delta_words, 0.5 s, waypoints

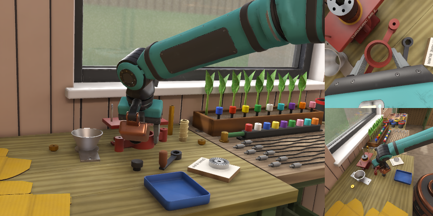R -36 311 953, 6 90 43, 99 0 -14, 68. Camera 372, 2 23 97, 100 -7 0

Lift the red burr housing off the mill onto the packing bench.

R down 33 near 2 tipaway 0 close 10
